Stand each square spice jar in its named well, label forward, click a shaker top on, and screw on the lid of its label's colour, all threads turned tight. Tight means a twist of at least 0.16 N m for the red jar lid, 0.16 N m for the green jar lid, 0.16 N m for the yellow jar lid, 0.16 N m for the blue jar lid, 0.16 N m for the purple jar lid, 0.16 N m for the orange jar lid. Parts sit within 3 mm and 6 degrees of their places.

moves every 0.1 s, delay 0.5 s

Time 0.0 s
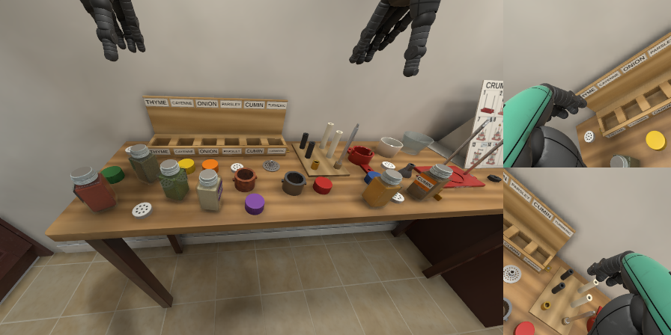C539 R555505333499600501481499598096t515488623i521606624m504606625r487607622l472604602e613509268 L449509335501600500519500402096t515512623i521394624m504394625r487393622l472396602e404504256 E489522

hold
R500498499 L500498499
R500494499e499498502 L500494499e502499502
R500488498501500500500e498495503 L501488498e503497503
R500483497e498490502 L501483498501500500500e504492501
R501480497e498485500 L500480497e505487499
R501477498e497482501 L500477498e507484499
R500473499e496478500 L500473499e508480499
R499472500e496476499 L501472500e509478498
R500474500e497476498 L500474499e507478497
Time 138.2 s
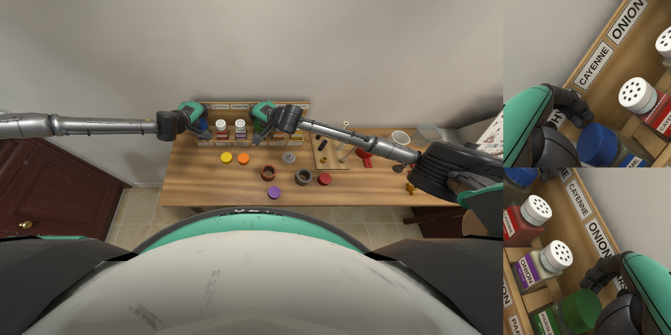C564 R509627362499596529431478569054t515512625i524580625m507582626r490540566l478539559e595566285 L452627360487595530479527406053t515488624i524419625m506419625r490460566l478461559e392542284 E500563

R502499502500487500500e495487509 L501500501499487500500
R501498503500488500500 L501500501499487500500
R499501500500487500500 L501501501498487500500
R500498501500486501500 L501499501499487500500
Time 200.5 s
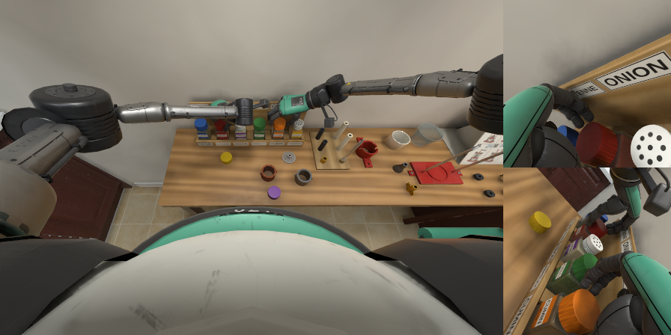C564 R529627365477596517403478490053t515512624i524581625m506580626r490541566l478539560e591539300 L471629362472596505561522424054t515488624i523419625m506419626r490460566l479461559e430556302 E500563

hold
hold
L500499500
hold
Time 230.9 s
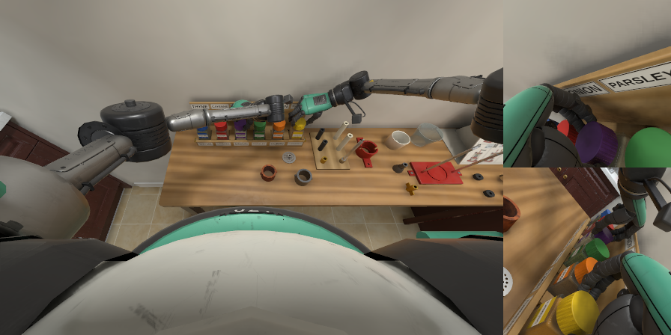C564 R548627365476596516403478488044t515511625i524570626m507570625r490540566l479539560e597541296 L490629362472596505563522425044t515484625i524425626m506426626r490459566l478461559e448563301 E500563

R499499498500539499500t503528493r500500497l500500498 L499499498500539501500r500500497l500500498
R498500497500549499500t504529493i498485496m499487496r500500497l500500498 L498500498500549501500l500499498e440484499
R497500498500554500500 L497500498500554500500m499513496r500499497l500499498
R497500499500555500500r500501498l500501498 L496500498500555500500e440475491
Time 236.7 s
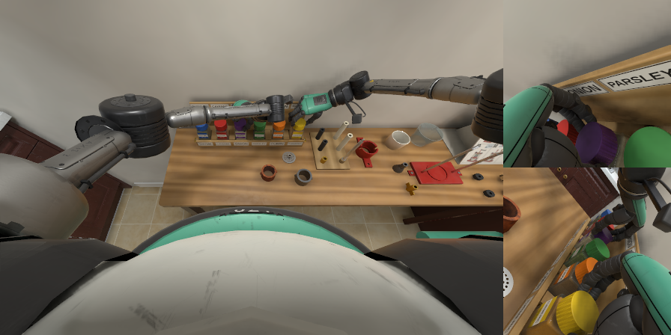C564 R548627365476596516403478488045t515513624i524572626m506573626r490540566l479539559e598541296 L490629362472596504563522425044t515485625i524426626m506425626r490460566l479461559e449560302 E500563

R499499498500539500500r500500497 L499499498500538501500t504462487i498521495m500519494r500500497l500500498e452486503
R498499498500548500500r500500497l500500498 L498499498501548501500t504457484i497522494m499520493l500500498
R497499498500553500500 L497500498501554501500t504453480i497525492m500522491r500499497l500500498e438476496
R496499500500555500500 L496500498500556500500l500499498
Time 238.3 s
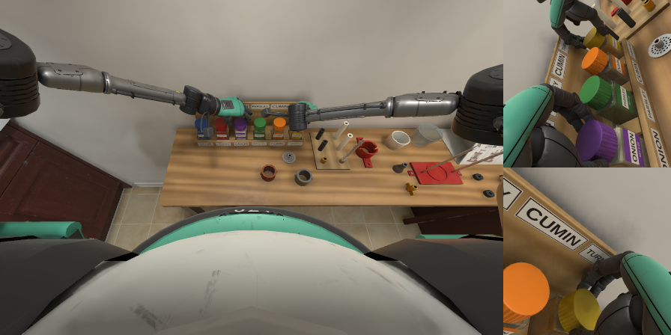C564 R548627365526596510545479587039t511519624i526572625m508574625r490542556l478541551e589545300 L489629362519596521403521491039t519481624i524426625m505428625r490457556l478458551e417533303 E500563

Rt521545482i495480494m497477491 Lt493457482i499527492m501518492
Rt511523496i497491498m499489497 Lt494478495i500513498m501509497
Rt499500500i499500500m501500500 Lt501500500i500501500m501500500
Rt499499500i500501500m501501500 Lt500501500i500499500m500499500
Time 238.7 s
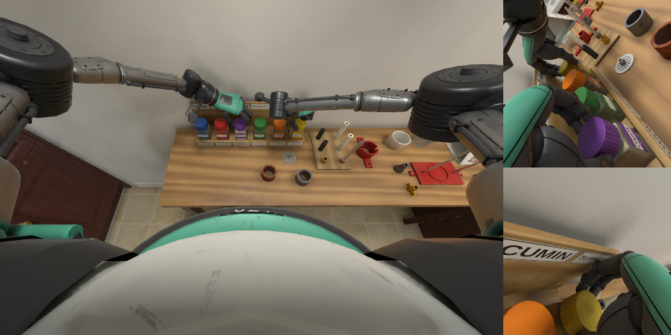C564 R548627365528596502566479572038t506519624i526570625m508574625r490543556l478542551e581548302 L489629362523596515403520516038t524480624i523424626m504429625r490457556l478458551e422536305 E500563

Rt500500499i500501500m501502500 Lt500501500i500498500m500499500
Rt501500499i500502500m501503500 Lt499501500i500498500m500498500
R499499500500501500500t501498500i500503500m501503500 Lt499502500i500497500m500497500
Rt505492500i499510500m499508500r500499502l500499501 Lt495508500i500493500m501491500r500502503l500501501
R500500500t508493501i498509501m498508500r500498506l501498505 Lt492507500i501494500m502492500r500502506l501502505
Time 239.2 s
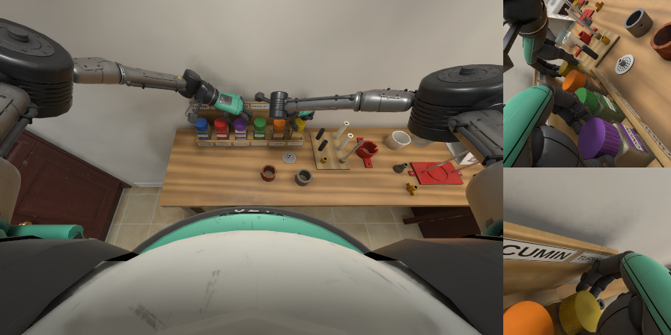C564 R548627365528596502566479572042t505516624i526571625m508574625r490543556l478542551e581548302 L489629362524596515404521517042t526482624i523423626m504428625r490457556l478458551e422536305 E500563

Rt507497501i498505501m498504500r500499505l500498504 Lt492503500i501498499r500501505l501503505
Rt505502501i498500500m499499500r500499503l501499506 Lt494500500i501502499m502499499r500500503l501502505
R500494500r500498504 L500493499500498500500t496498500i500503500m501501500r500500502l500500503e493497498
R500484500t501503500l501500504 L498483499500495500500t498499500i500502500r500500502l500500503e484490495
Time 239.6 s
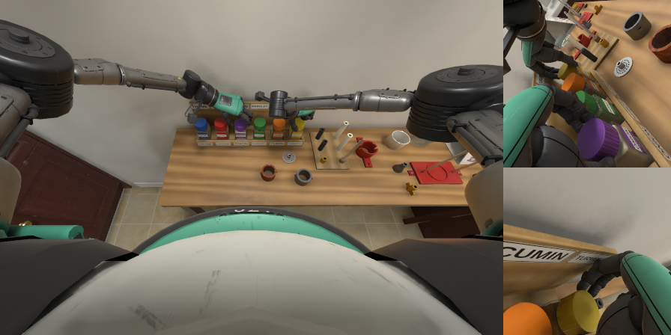C564 R548627365528596502567479571046t506514623i526574625m509577626r490543556l478542551e581548303 L490629362524596515404522518046t525484624i523420626m504425625r490457556l478458551e422537305 E500563

R501473496500493500500r500499503l500500502 L493476496500483500500t500499500e469480489
R504466490500483500500i500501500r500500502 L487476492500469499500r500500502e460473483
R507466481500473500500 L483481488500459499500r500500502l500500501
R510471474500468501500r500501501 L482485487501456499500
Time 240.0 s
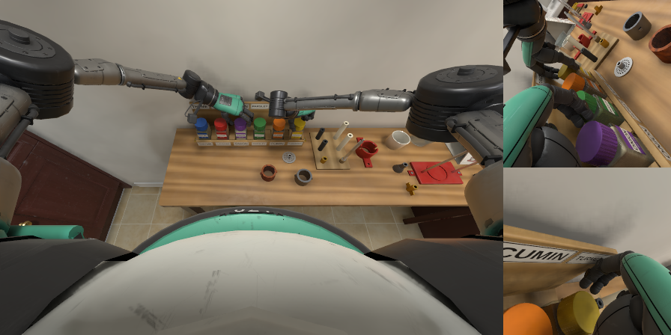C564 R548627365528596502567479571056t514511624i524581626m507582626r490541561l479539556e581548303 L490629361524596515404522518056t516488624i524417625m506419625r490459561l479461556e422537305 E500563

R513478468500466501500 L482488487501455499500r500500502
R514483465500466501500e553479455 L481490487500454499500e480499483
R512489467500472501500 L473490485500460500500e473511478
R509493472499480501500 L462488480500471501500e467516469
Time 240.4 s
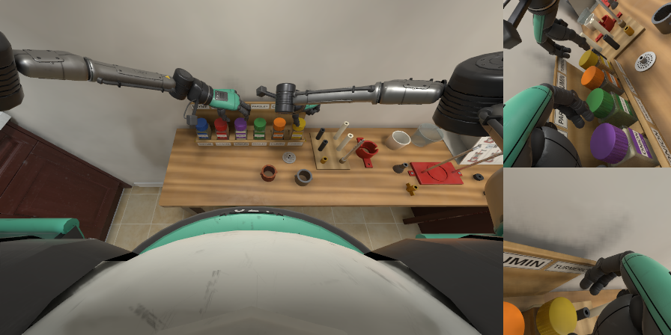C564 R550614362528596508551478583054t515513624i524581625m507581626r490539565l479539559e593540299 L485620359517596523404522481053t515488624i524419625m506419625r490459564l478461559e407527298 E500563

R505496482499489500500 L453487477500483501500e458513455
R501498492500495500500 L447486474e459509445
L451488476e464505443
L460490480e474502450
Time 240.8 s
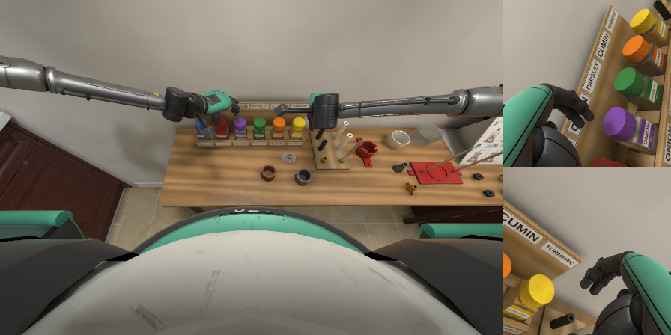C564 R554608351522596519513478597054t515513624i524581625m507581626r490540566l479539559e609533287 L478615355504596529429523433053t515487624i524419625m506419625r490459566l478461559e399524293 E500563

L476496487e485503467
L490498495e495503486
hold
hold
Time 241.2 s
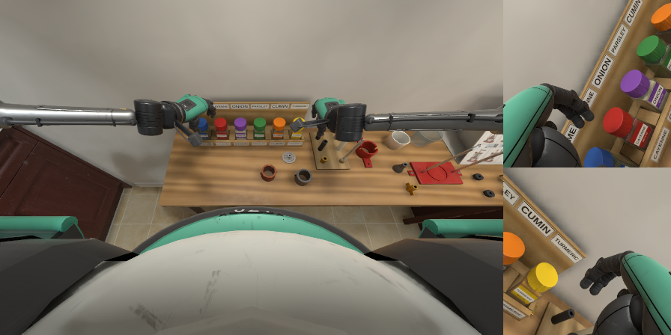C564 R556606345519596522499478598054t515513624i524581625m507581626r490540566l479539559e618531276 L459610346497596529445522420053t515487624i524419625m506419625r490459566l478461559e384529276 E500563

hold
hold
hold
R500499498 L499499499
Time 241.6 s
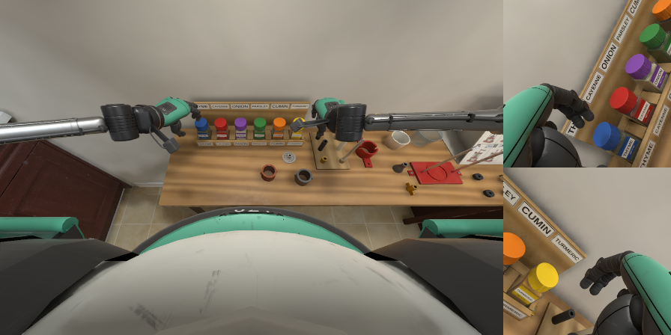C564 R556606345519596522499478598054t515513624i524581625m507581626r490540566l479539559e618531276 L450608341497596529444522420053t515487624i524419625m506419625r490459566l478461559e377530262 E500563

hold
hold
hold
L499500500
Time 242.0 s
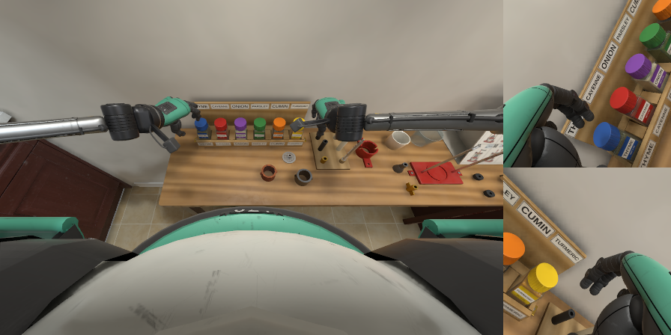C564 R556606345519596522499478598054t515513624i524581625m507581626r490540566l479539559e618531276 L450608341497596529444522420053t515487624i524419625m506419625r490459566l478461559e377530262 E500563

hold
R500500500
hold
hold
hold
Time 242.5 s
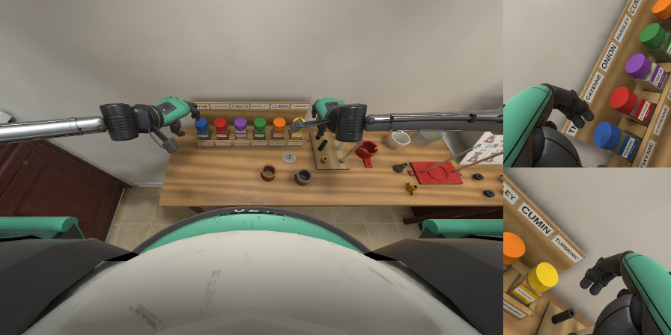C564 R556606345519596522499478598054t515513624i524581625m507581626r490540566l479539559e618531276 L450608341497596529444522420053t515487624i524419625m506419625r490459566l478461559e377530261 E500563

hold
hold
hold
hold
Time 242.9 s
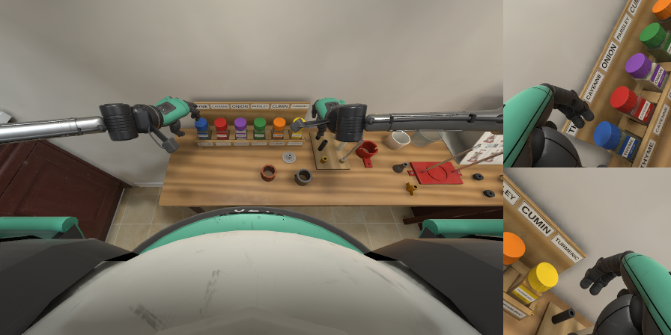C564 R556606345519596522499478598054t515513624i524581625m507581626r490540566l479539559e618531276 L450608341497596529444522420053t515487624i524419625m506419625r490459566l478461559e377530261 E500563

hold
hold
hold
hold
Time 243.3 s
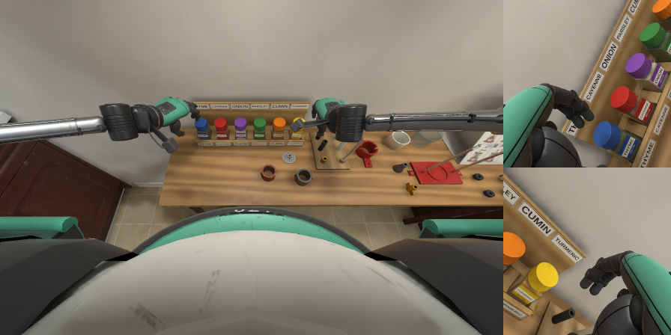C564 R556606345519596522499478598054t515513624i524581625m507581626r490540566l479539559e618531276 L450608341497596529444522420053t515487624i524419625m506419625r490459566l478461559e377530261 E500563

done
